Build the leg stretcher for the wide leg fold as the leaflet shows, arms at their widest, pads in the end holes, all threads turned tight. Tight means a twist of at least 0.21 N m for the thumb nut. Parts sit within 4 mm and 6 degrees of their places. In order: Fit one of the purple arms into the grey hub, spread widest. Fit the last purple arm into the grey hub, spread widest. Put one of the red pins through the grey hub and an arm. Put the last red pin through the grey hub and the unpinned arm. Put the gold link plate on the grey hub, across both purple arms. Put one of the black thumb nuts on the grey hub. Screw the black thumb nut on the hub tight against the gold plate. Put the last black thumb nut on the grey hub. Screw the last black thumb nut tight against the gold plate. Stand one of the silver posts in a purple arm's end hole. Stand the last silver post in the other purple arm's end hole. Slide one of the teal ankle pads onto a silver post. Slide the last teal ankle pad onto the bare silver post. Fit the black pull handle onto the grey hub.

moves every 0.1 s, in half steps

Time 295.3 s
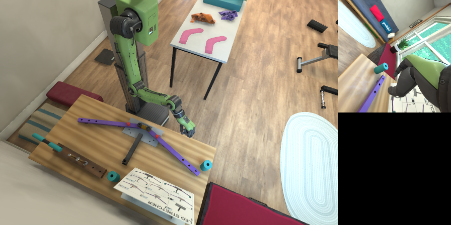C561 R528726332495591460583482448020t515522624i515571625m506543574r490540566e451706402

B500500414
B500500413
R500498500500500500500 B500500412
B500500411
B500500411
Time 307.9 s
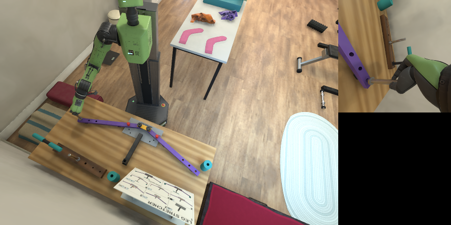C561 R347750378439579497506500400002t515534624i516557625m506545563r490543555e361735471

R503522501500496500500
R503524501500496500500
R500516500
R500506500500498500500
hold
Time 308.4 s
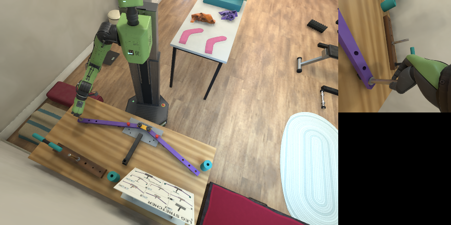C561 R347754378439579495509500400002t515534624i516557625m506545563r490543555e362735473

hold
R500502500
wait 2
Rt502517494i503482493
Rt501500500i500499500
Rt500498500i500501500
Rt500497500i500502500
Rt500497499i499503499
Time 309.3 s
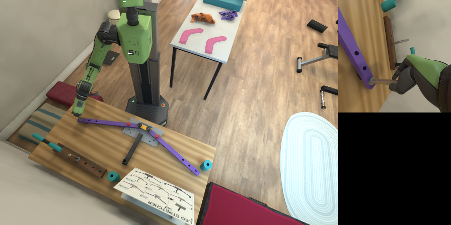C561 R347754378439579495509500400006t515531624i516559626m506545563r490543555e362736473

Rt500493500i499509499m500500502r500499503
Rt500490500i499513499m500501504r500498506
Rt500494500i499510500m500500505r500497507
Rt500497500i500505500m500497506r500498506
Rm500497505r500500505
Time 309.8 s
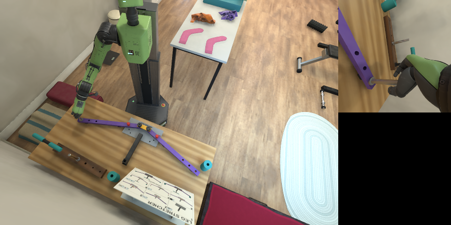C561 R347754378439579495509500400021t515522624i515571625m506544568r490540563e362736473

R502490499m500499504r500500503
R506476500500502500500m500501503
R511462501500504500500m500500502r500500501
R513458500m500500502
R516454497500502500500
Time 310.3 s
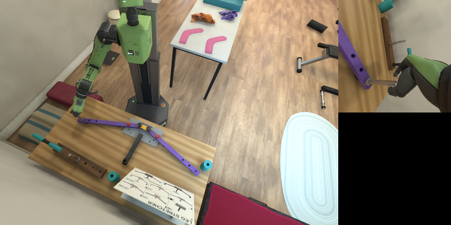C561 R349748378439579496507500400020t515522624i515571625m507543573r490540566e362736470

R516452492499502498500m500501501
R521454468497500497500
R527460430496494493500
R531470399496490493500
R532480382496486493500
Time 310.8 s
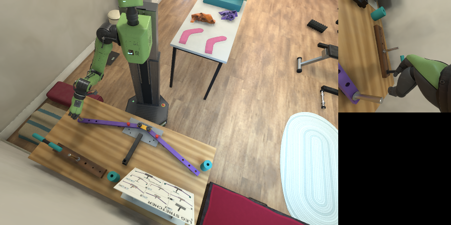C561 R355737365442581492510497401021t515522624i515571625m507544574r490540566e371738452

R529490378499482496500
R529494378499480498500
R529498378498478501500
R530502376499476504500
R529506378500476506500
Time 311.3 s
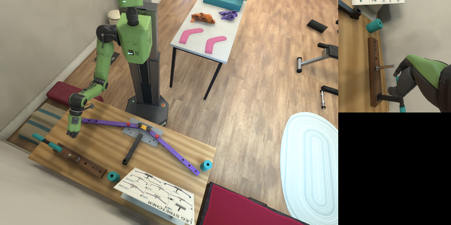C561 R362736336446582483525497403021t515522624i515571625m507544574r490540566e385732427

R525510382501478508500
R516518397501482508500
R509526421500486506500
R500530449499492504500
R494532475
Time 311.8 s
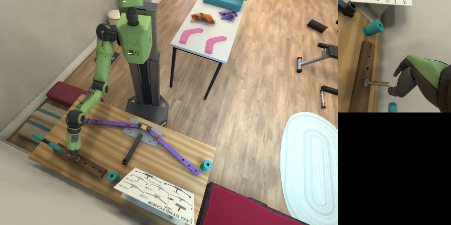C561 R366740309444579475541500409021t515522624i515571625m507544574r490540566e390720411

R490526491
hold
hold
hold
hold
R500502500
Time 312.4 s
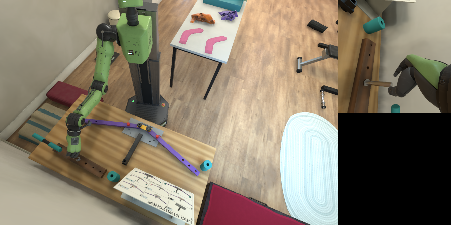C561 R365743308444579475541500409021t515522624i515571625m507544574r490540566e390720411

hold
hold
R500500500500500500500
R497506499
R490520497500502500500
R486530496
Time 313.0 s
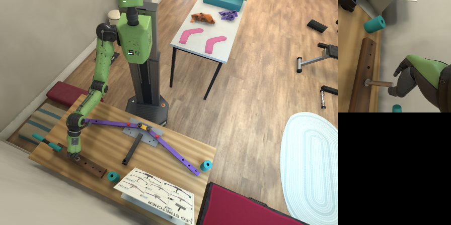C561 R364745307444579475541500409021t515522624i515571625m507544574r490540566e390720411

R485536494500502500500
R485534494500502500500
R485530494500502500500
R490522495500502500500
R495512497
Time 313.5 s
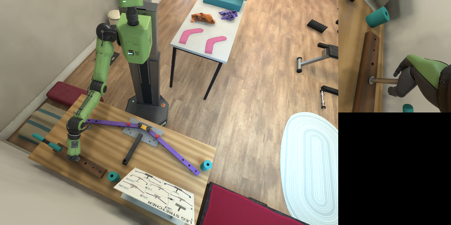C561 R360753306443579476539500408021t515522624i515571625m507544574r490540566e388719410

hold
hold
Rt500503500i500497500
Rt500504500i500496500
hold
Rt500503500i500496500
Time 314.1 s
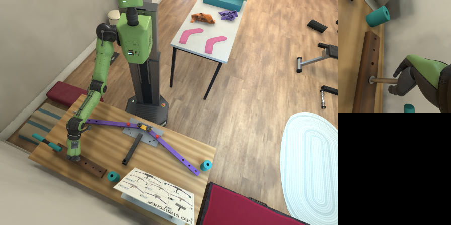C561 R360754306443579476539500408015t515525624i515568625m507544574r490540566e388719410

Rt500503500i500496500
hold
Rt500503500i500496500
Rt500503500i500496500
Rt500503500i500496500
Rt500503500i500496500
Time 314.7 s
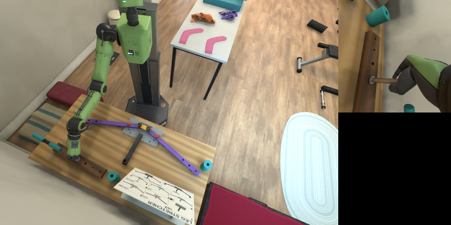C561 R360754306443579476539500408008t515530624i515562625m507544574r490540566e388719410

Rt500503500i501496500
Rt500503500i501496500
Rt500499500i500499500
Rt501512496i502488495m500500498r500500499
Rt502525491i504476489m500500497r500500497
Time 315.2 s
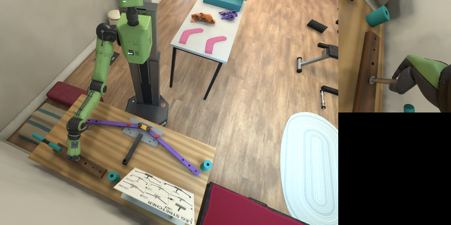C561 R360754306443579476539500408005t515532624i516558625m507544574r490540566e388719410

Rt504533485i506469483m500500497
R500496500m500500497r500500497
R500482500t504532485m500500497r500500497
R500464500m500500497
R503452503i506469484m500500497r500500497
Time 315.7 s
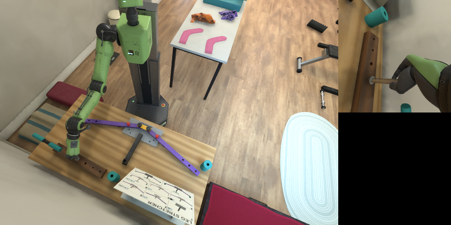C561 R360751306443579476539500408002t515534624i516558625m507544569r490540561e388718410

R511446507
R535440522504496499500m500500497r500501497
R560438539506492498500
R569448548513492494500
R565458548518494490500m500500497r500501498
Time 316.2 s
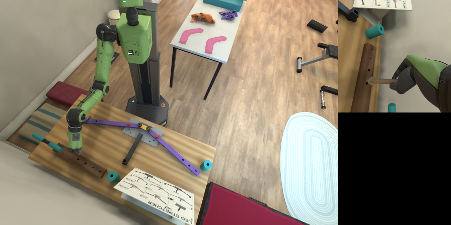C561 R370736313446581477543503410002t515534624i516558625m507544565r490541558e392721412

R548472536518498492500
R532484525515498493500
R516494511509500495500
R508498504
R503500501502500499500
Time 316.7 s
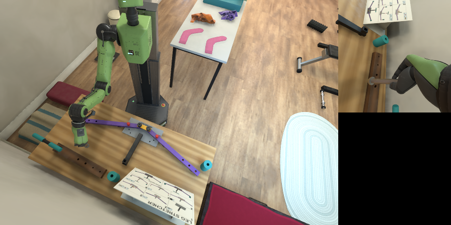C561 R378733319450585485544510411002t515534624i516558625m507544563r490542556e395720410

hold
R502498499
B501500505
B503500514
B505500526
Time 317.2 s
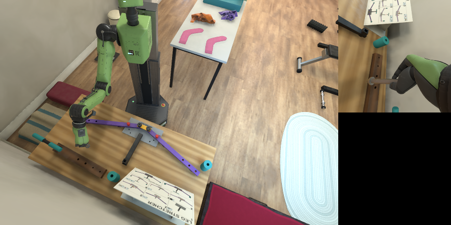C561 R380732318451586484546510412002t515534624i516558625m507544563r490542556e396720409

R503500497 B507500537
R503500497 B509500548
B511501557
R502500499 B513501564
B514501570
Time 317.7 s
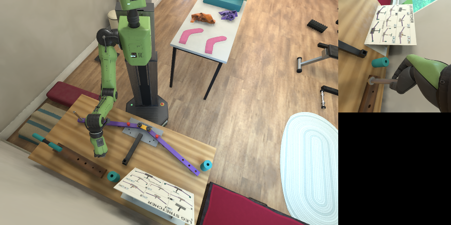C561 R412732303455586476561510421002t515534624i516558625m507544563r490542556e411720395

R502500499 B515501575
B516501579
R503498501500500500500 B516501582
B516501583
B516501583
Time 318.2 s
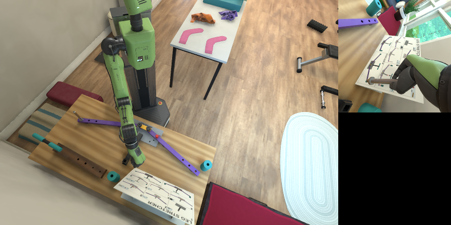C561 R465733291463586464581510442002t515534624i516558625m507544563r490542556e438720379

B516501580
B515501577
B514501572
B513501566
B512501558
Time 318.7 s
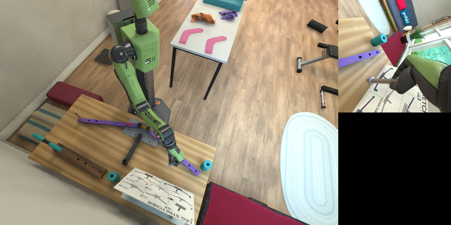C561 R517733294474586456593510466002t515534624i516558625m507544563r490542556e467720372

B510501549
R498498501 B508501539
B506500529
R498498501 B504500519
R498500501
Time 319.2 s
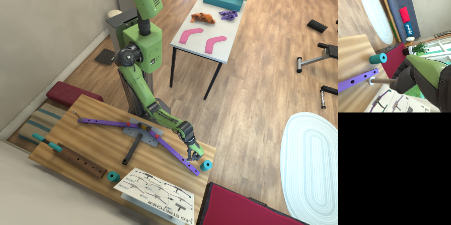C561 R542732301480586452597510478002t515534624i516558625m507544563r490542556e482720371

R497500499
hold
hold
R501498502t506531485m500501500r500501500
hold
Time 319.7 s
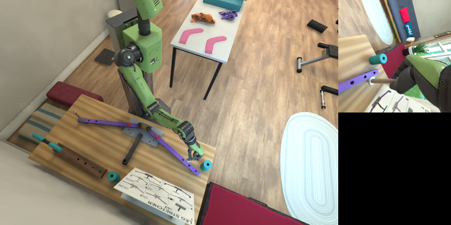C561 R542733301480586452597510479002t515534624i516558625m507544563r490542556e482720371

hold
R500500500500500500500
hold
hold
hold
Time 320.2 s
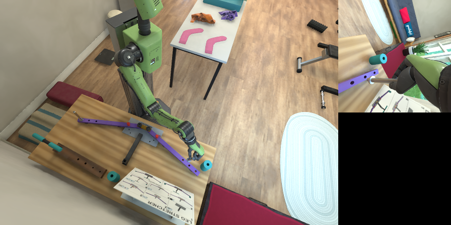C561 R542733301480586452597510479002t516534623i516558625m507545563r490543556e482720371

R510504492492496496500
R525512481485492492500
R542528469482490491500
R552538459482492491500
R547542463489494493500
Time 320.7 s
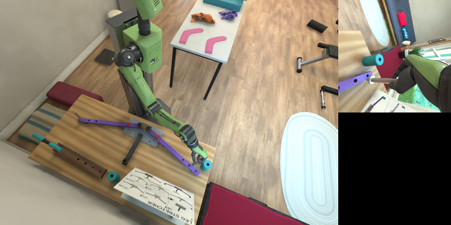C561 R550738294488581442599503483002t517534623i516558625m507545563r490543556e483720372

R535542473t503530486
R521536487
R509530497
R503518501
hold
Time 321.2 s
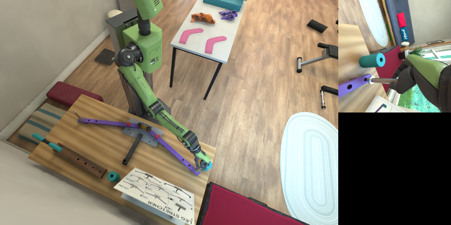C561 R555746290490580441599501485002t516534623i516558625m507545563r490543556e485718371

R500500500
hold
hold
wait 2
R501504502
R501508502498498501500
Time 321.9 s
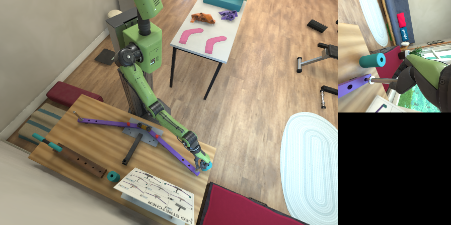C561 R555746290490580441599501485002t516534623i516558625m507545563r490543556e485718371

R501512502
R500512500
R500516500
R501518502
R501522502
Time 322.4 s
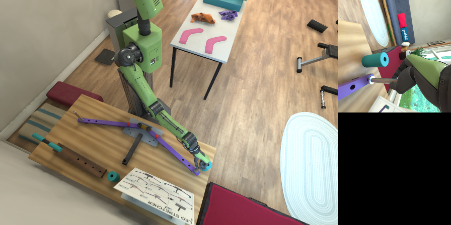C561 R555750291490579440599501485002t516534623i516558625m507545563r490543556e485719372

R501524502
R500516500
R500506500
hold
hold
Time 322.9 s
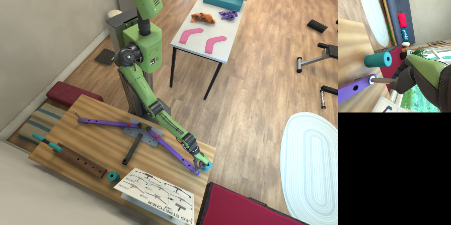C561 R555754291490579440599501485002t516534623i516558625m507545563r490543556e484719372

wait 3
R500502500t503530486i507468482
hold
hold
Rt501516494i503483493
R500500500t501500500i500500501
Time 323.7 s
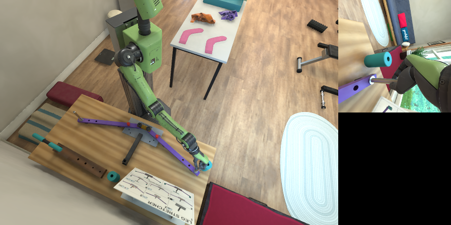C561 R555754291490579440599501485003t515534623i516558625m507545563r490543556e484719372

R499498503t500499500i500502500
R501496502t501498500i500503500
R501484504t500497500i500503499
R503470508500498500500t500492500i499508500m500500502r500499502
R502460512t499485500i499516500m500501504r500499505
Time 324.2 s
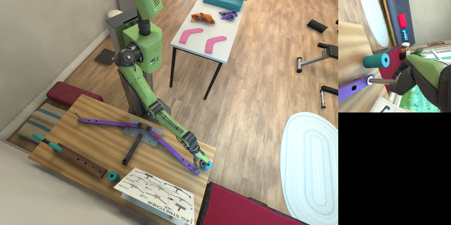C561 R555750292491579440599501486013t516527624i515566625m507545564r490542557e484719372

R503458516500498500500t499478500i499522500m500500505r500499505
R509458520500496500500t500477501i500524500m499500506r500499505
R520468527502494499500m499499505r500499505
R544494542502488499500m500499505r500499504
R565522556499482498500t500497500m500499504r500499503
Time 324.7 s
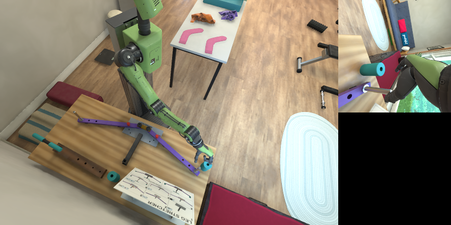C561 R560743298494580440600501491051t515502625i515592626m506544572r490541565e487719375

R568540551497482499500
R556546536497486499500
R534540514
R515534499
R503518495
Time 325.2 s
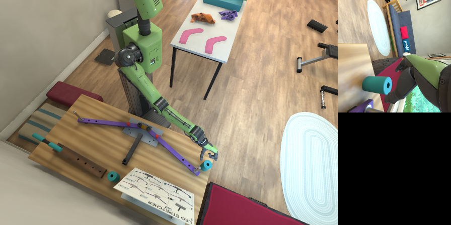C561 R572753305501579439600500501052t515501625i515592626m506544574r490540566e492718379

R501506497
hold
hold
hold
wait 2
R501512496
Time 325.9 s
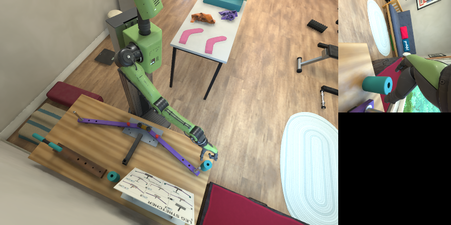C561 R572754305501579439600500501052t515501625i515592626m506544574r490540566e492718379

R499524490498502501500
R499530485
R499530485500502500500
R500526487500502500500
R500524487500502500500
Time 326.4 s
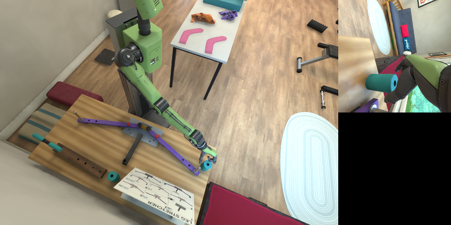C561 R572761301499579438600500499052t515501625i515592626m506544574r490540566e493715376

R501522489500502500500
R501522491
R500518494500502500500
R498514494
R501506496
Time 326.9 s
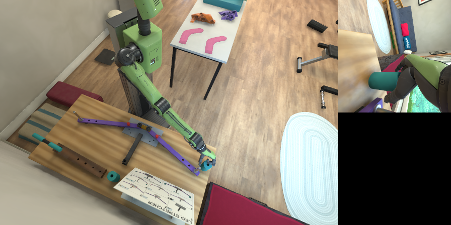C561 R571766299498579438600500498052t515501625i515592626m506544574r490540566e494712374

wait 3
Rt500504500i500496500
hold
Ri500496500
Rt500503500i500496500
Rt500503500i500496500
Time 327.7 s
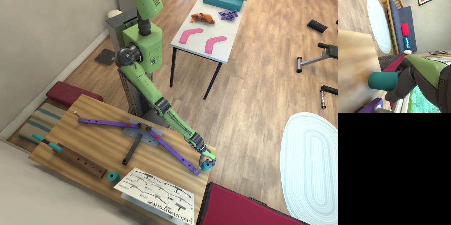C561 R572766299498579438600500498045t515505625i515587626m506544574r490540566e494711373

Rt500503500i500496500
Rt500503500i500496500
Rt500503500i500495500
Rt500503500i500495500
Rt500503500i500495500
Rt500503500i500495500
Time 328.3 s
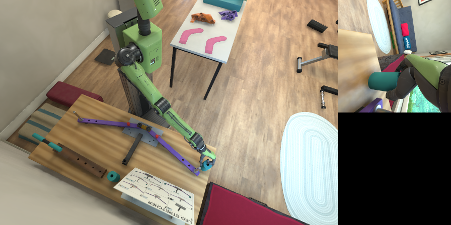C561 R572766299498579438600500498037t515510625i515579626m506544574r490540566e494711373

Rt500503500i500495500
Rt500499500i500499500
Rt500508499i501492499m500500499r500500499
Rt501517498i502483497m500500497r500500497
Rt501524496i502477495
R500492500i502478495m500500497r500500497
R500478500t501525496i502476494m500500497r500500497
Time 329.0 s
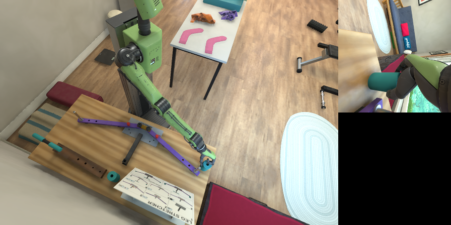C561 R572766299498579438600500498032t515513624i515576625m506544571r490540563e494711373

R497466503m500500497
R492458509m500500497r500500497
R478458516
R458460527503502501500i504476494m500500497r500501497
R433464533503504501500
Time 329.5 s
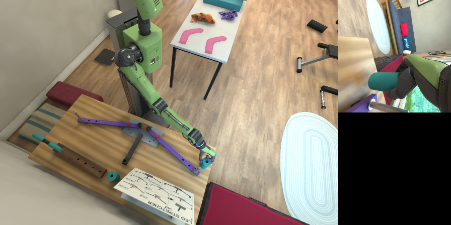C561 R567756302498579439600500498032t515513624i514576625m506544567r490540559e490720378

R412466534502508499500m500500497r500501498
R394470523500514500500
R379470505500518500500m500501498r500501499
R372472491498522501500
R368474484498526501500
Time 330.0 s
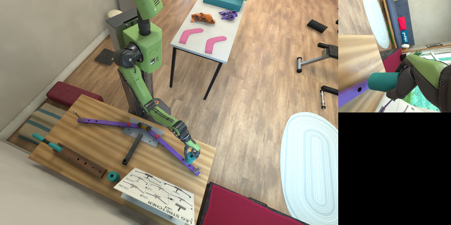C561 R543749307492579440599500487033t515513624i515576625m506545564r490542557e472734384

R368476479500530500500r500501499
R369476475501532502500
R368476473501536502500
R369476475500538500500
R370476477500540500500
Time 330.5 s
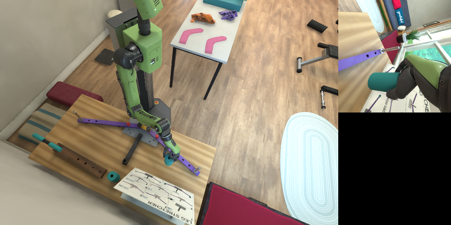C561 R506742302474579445590500457033t515513624i515576625m506545563r490543556e448737378

R370476478501542502500
R370476478503546501500
R371478480503552501500
R369478481503556501500
R370478483501560502500
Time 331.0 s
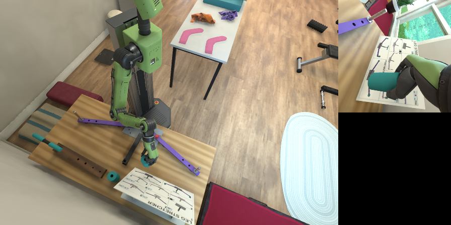C561 R472737297453580462564501423033t515513624i515576625m506545563r490543556e423729368

R370478483501564502500
R370480485499568504500
R377482485498564507500
R390484487499556509500
R411488488501542510500
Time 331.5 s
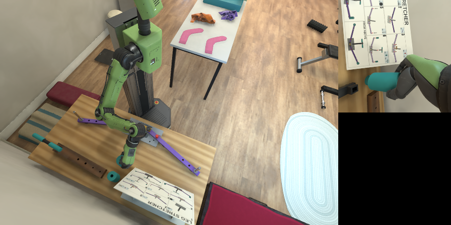C561 R443732295439578490519502402033t515513624i515576625m506545563r490543556e409716361

R435492490501528510500
R460494495501516508500
R481496500
hold
hold
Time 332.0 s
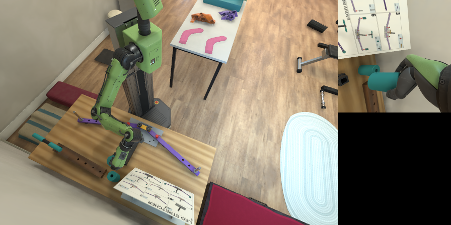C561 R430731293433575502500503400033t515513624i515576625m506545563r490543556e406712360

R502500499500500500500
R500496500
R500484500e502484499
R500468500e500470500
R501464502e500464500
R501476502e501476502
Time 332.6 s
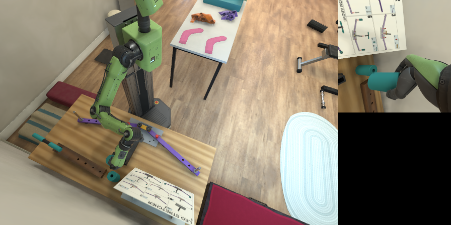C561 R430725293433574502500503400033t515513624i515576625m506545563r490543556e406707359

hold
hold
hold
hold
hold
B500500503
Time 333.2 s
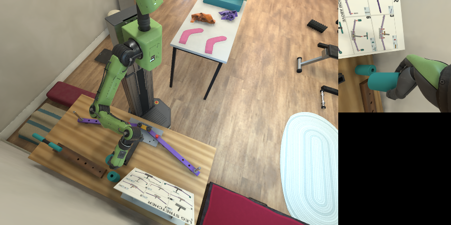C561 R431724293433575502500503400033t515513624i515576625m506545563r490543556e406706359

B500500511
B500500526
R503500501 B500500541
R504500501 B500500554
B500500563
